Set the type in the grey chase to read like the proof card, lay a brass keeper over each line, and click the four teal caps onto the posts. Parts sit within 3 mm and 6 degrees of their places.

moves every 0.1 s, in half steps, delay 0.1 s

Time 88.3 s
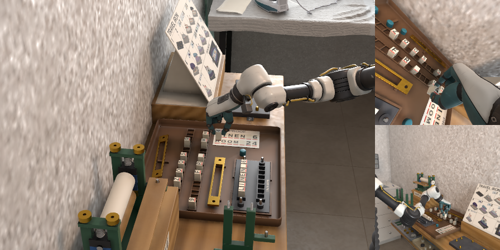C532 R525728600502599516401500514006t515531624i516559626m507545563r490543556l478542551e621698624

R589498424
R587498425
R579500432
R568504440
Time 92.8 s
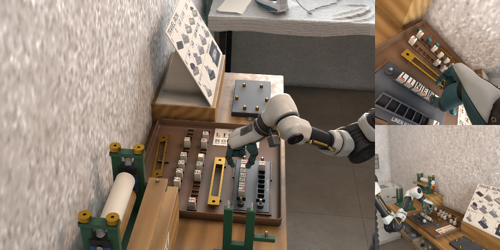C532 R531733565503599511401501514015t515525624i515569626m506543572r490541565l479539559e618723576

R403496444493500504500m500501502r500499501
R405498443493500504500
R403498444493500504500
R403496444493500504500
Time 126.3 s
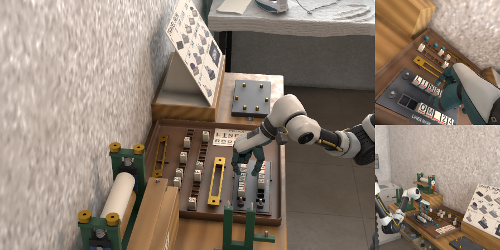C532 R534733561500600495401501513016t515525624i516568625m507544571r490540563l478539557e621723585

R384496533486500503500m500500502r500500502
R382496534485502506500r500500502l500500502
R386498532487502505500
R391498532488500504500m500499501l500500501
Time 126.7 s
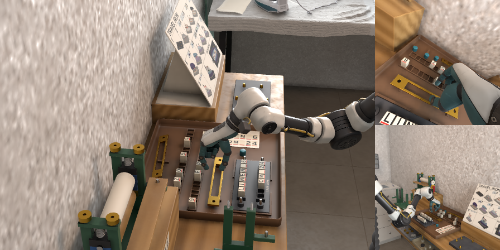C532 R511733567499599485401501514016t515525624i516568625m507544573r490540565l479539559e607713588

R407500526491500505500
R429504519
R455512510497500504500
R477516503
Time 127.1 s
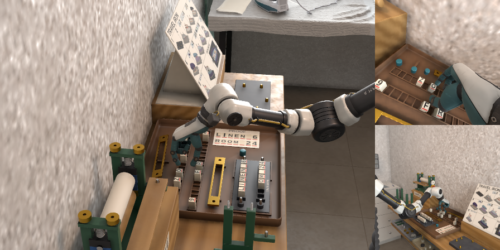C532 R494734572498598480401501514016t515525624i516568625m507543574r490540566l478539560e597707584

R493512499
hold
R502496499
hold
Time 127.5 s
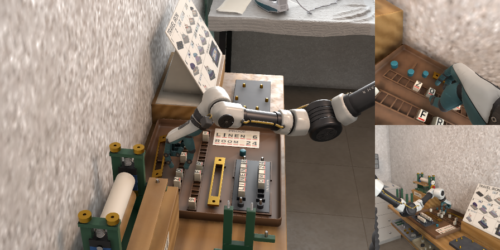C532 R491736573497598479401500514016t515525624i516568625m507543574r490540566l479539560e595705582

hold
hold
hold
R504496500
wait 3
R502508495t500504500i500495500
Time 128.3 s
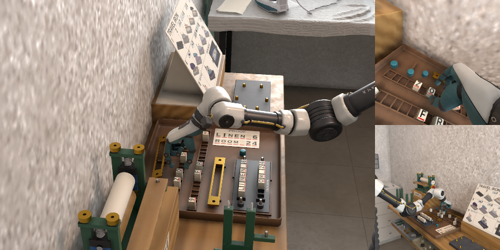C532 R491737573497598480401500514016t515525624i516568625m507543574r490540566l479539560e596705582

R502520490
R503524489t500504500i500495500
R504516495t500503500i500495500
R504508498t500503500i500495500
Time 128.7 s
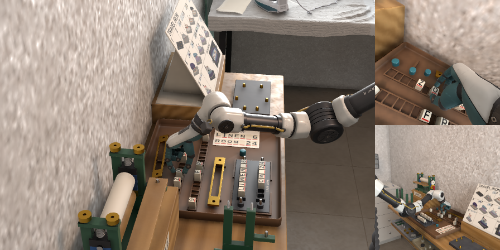C532 R491741572497598479401500513009t515529624i516563626m507543574r490540566l479539560e596706581

Rt499503500i500494500
Rt500501500i501497499
Rt500506498i501492497m500500498r500500498l500500498
Rt501511496i502488495m500500497r500500497l501500497
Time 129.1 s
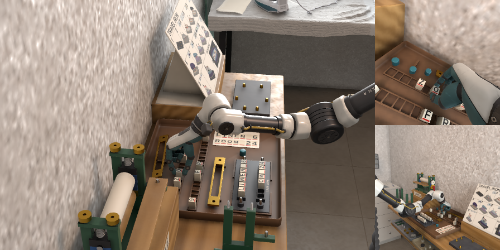C532 R491741572497598479401500514007t515530624i516560626m507543574r490540566l478539560e596706581

Rt501512496m500500497r500500497
Rt501513496i502489496m500500497r500500497l501501497
R504486498t501512497m500500497r500500497
R504468498i502488496m500500497r500500497l500500498
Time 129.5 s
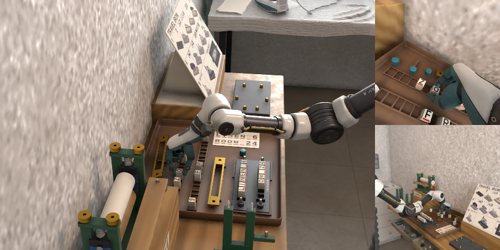C532 R491741571498598479401500514005t515531624i516559625m507543570r490540561l479540555e596706581

R510450497m500500497r500500497l500500498
R520442494
R533446490m500500497r500501498l500501498
R544456484
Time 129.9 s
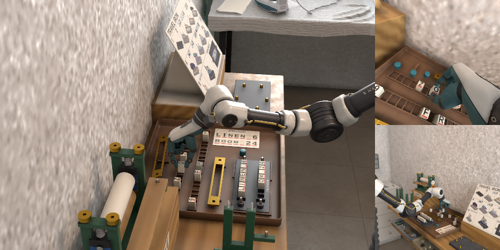C532 R494732571497598480401500514005t515531624i516559625m507544566r490540558l479540553e597707583

R557470479m500500497r500501498l500501498
R570482475
R585492469499500498500
R599494464m500501499r499502499l500501500
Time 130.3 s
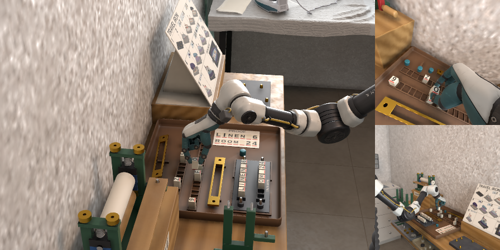C532 R507728566497598480401500514005t515531624i516559625m507544563r491541557l478541551e605712588

R608496462
R612496460
R611498458
R611498458
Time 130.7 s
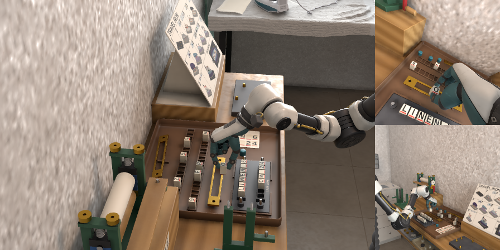C532 R528728559497598479401500514006t515531624i516559625m507545563r490543556l478542551e619720591

R601500461
R588504465
R568510474
R546518480
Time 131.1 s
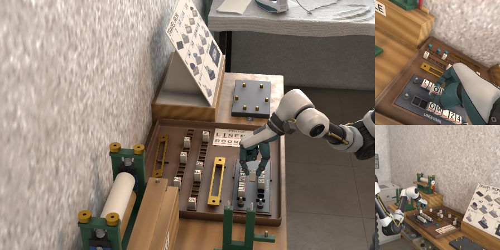C532 R546729552497598479401500514006t515531624i516559625m507545563r490543556l478542551e632727586

R528526488
R512532494
R503526496
R501514497
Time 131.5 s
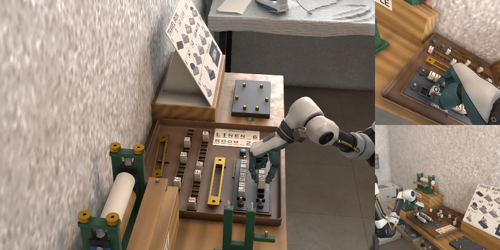C532 R549734551498598479401501514006t515531624i516559625m507545563r490543556l478542551e638729583

hold
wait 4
R499498498t502512497
hold
hold
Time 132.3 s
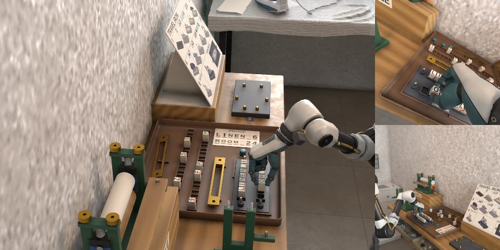C532 R549735551498598479401501514006t515531624i516559625m507545563r490543556l478542551e639729583

hold
R501498497
R501500497
R501504497
R502508499
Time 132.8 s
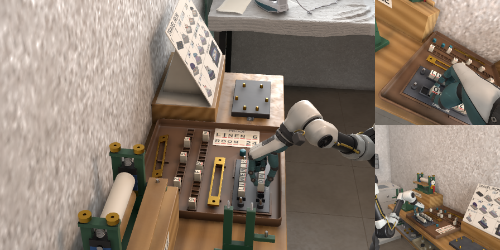C532 R549736551498598479401501514006t516531624i516559625m507545563r490543556l478542551e639729583

R502510499
R501510497
R501512497
R501512497
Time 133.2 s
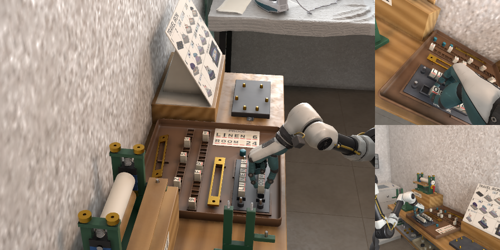C532 R549738551498598479401501514006t516531624i516559625m507545563r490543556l478542551e640729582

R499508498
hold
Ri501489497
R501500497
hold
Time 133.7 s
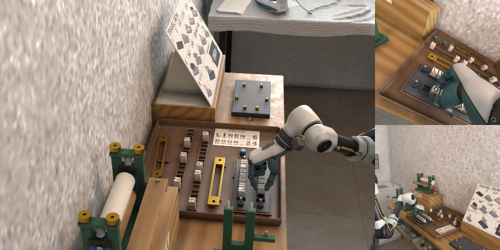C532 R549740551498598479401501514006t516531624i516559625m507545563r490543556l478542551e641729583

Rt501510497i501492497
Rt500503499i500497499
R501498497t500499500i500501500
R501494497t500497500i500503500
R499490498t500495500i499505500
R500480500t500493500i499509500m500501504r500500503l501498503
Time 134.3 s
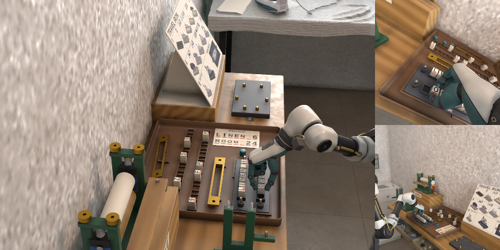C532 R549739551498598479401501514010t516528624i516561625m507545563r490543556l478542551e641729582

R496470502t500498500i500506500m500499504r500499504l500499503
R487466509i500503500m499499508r500498507l500498505
R472472519m499500505r500499504l500499503
R451480532m500500502r500501503l500500503
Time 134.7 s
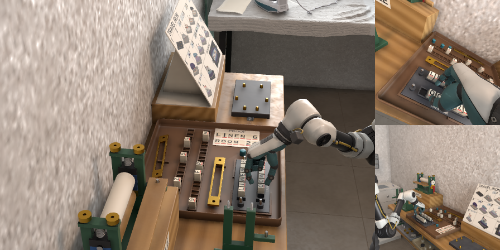C532 R547734552498598479401500514016t516525624i515568626m506543569r490541562l478540556e638728584

R435488545t499500500m500500502r500500502l501500502
R422492554m500500502r500500502
R414496560m500500502l501500501
R411496562m500500502r500499501l500500501
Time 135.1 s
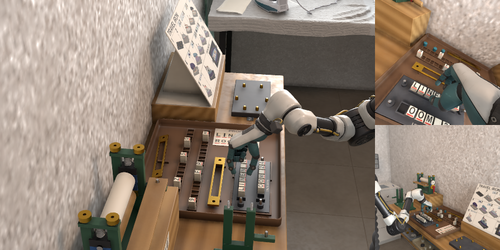C532 R531733563498598479401501514016t515525624i515568626m506544572r490541565l479540558e624718601

R412496561m500500502
R414496560r500499501
R420498555
R434502546
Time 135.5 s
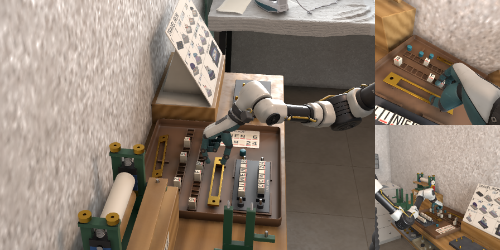C532 R514733576498598479401501514016t515525624i515568626m506543574r490540566l478539559e613710604

R449506536
R471512522
R485514510
R496510502
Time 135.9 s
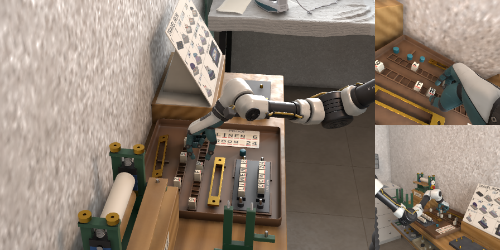C532 R506736581498598479401501514016t515525624i515568626m506544574r490540566l478539559e609708601

hold
hold
R502496499
hold
R501504497t500504500i500494500
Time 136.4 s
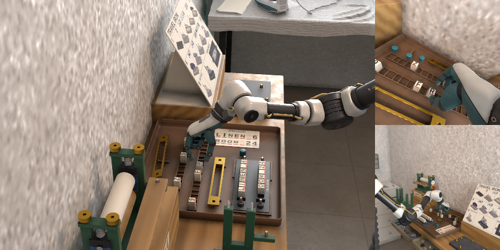C532 R506736581498598479401501514016t515525624i515568626m506544574r490540566l478539559e609708601

R503516492
R503524492t500504500i500494500
R503522494t500504500i501494500
R501514497i501494500
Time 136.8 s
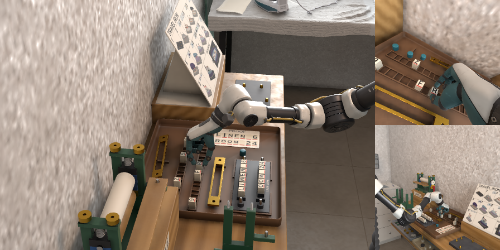C532 R506740580498598479401501514008t515530624i515561626m506544574r490540566l478539559e610710599

R502506499t500499500
Rt500504499i500495498
Rt501510497i501491496m500500497r500500498l501500498
Rt501514496i502488495r500500497
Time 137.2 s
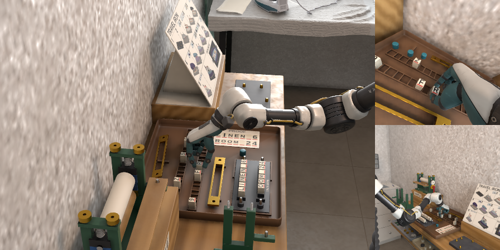C532 R506742580498598479401501514006t515530624i516559625m506544573r490540565l479539559e610710599

Rm500500497r500500497l501500497
Rm500500497r500500497
Rm500500497r500500497l500500498
Rm500500497r500500497l500500498
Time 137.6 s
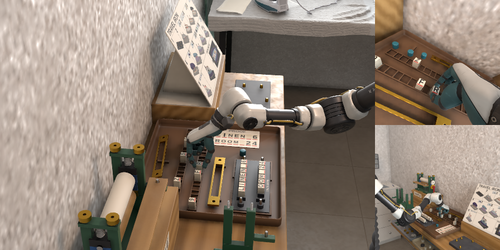C532 R506742580498598479401501514006t515531624i516559625m507544569r490540561l479540555e610710599

hold
Rm500500497r500501497l500501498
R504496500
Rm500500497r500501498l500501498
hold
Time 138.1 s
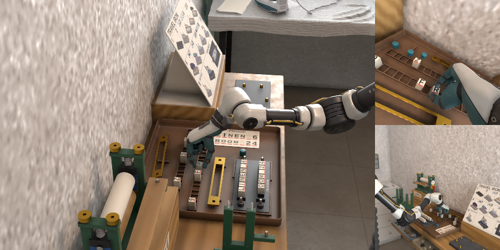C532 R506742580498598479401501514006t515531624i516559625m507544566r490541558l478541553e610710599

Rm500501498r500501499l500501498
R502494499
R504476498
R504456495m500500499r499501499
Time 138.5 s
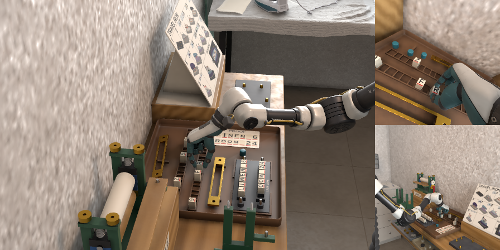C532 R506741580498598479401501514006t515531624i516559625m507545563r490542557l478542551e610710599

R512442489
R522444482
R535452473
R544464463
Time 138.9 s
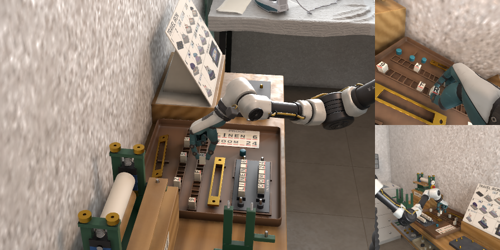C532 R510731577497598479401500514006t515531624i516559625m507545563r490542556l478542551e610709602

R558478452
R571488441
R584494431
R590496426
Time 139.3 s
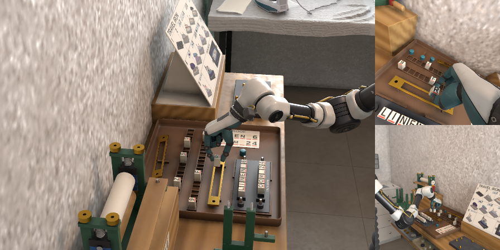C532 R522728567497598479401500514006t515531624i516559625m507545563r490542556l478542551e617714601

R594498421
R591498423
R583500430499498498500
R572506440
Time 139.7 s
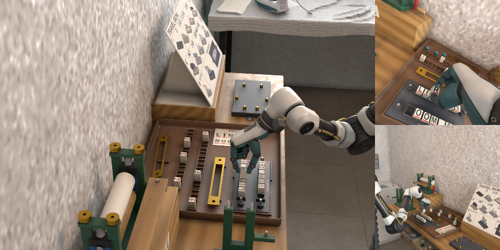C532 R540728552497598479401500514006t515531624i516559625m507545563r490542556l478542551e628725585

R554514456
R534522471
R517530485
R505532493
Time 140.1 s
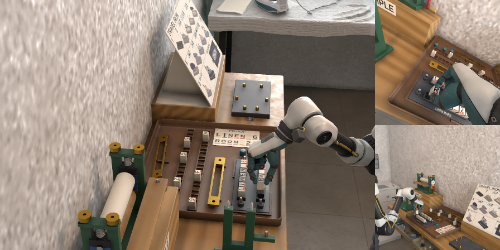C532 R548732546498598479401501513006t515531624i516559625m507545563r490542556l478542551e636730573

R504522498t503513497r500501500
hold
R501498497
hold
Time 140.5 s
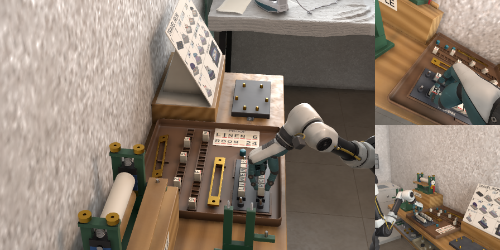C532 R548735546498598479401501513006t516531624i516559625m507545563r490543556l478542551e638730573

hold
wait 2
R501500497501496502500t500513496i502489496
R501502497502492504500
R501506497
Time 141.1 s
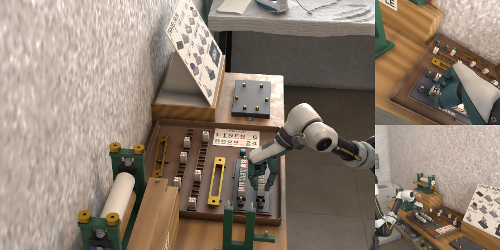C532 R548736546498598479401500512006t516531624i516559625m507545563r490543556l478542551e639730574

R502506499
R502506499
R502508499
R501510497
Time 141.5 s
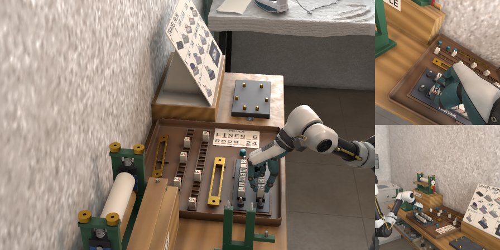C532 R548737546497598479400499510006t515531624i516559625m507545563r490543556l478542551e639730574

R501514497
R499498498
hold
hold
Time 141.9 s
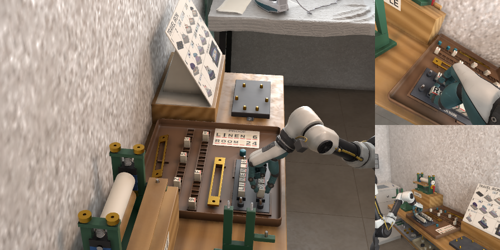C532 R548737546497598479400499510006t515530624i516558625m507545563r490543556l478542551e640730575

hold
hold
hold
R502494499
